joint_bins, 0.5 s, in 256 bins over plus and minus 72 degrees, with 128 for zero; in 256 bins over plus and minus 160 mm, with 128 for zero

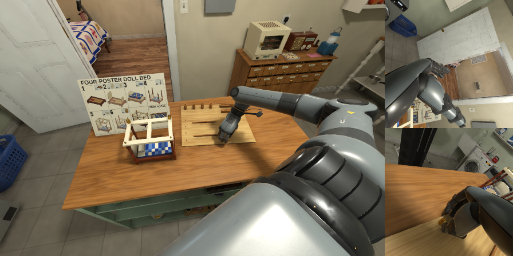R joints 10 80 -29 90 118 -77 -105, 399 -442 43, 0 -1 -100, -19 98 0, 23, tips 17 28 123, 25 68 124, 6 67 124, -13 40 67. L joints -35 98 84 137 -103 52 -14, 431 153 630, 67 -73 13, -71 -59 38, 96, tips 17 13 122, 29 -106 123, 6 -107 125, -18 -107 121. Torso joints 749. Base. Head -33 50. Camera 115 -42 660, 54 -35 -76, -54 -84 0

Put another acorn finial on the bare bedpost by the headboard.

129 125 127 125 126 128 127 29 128 131 128 128 125 128 128 122 128 128 128 128 128 128 128 128 128 128 128 255 128 128 128 128 128 128 128 128 128 128 128 128 128 128 128 128 128 128
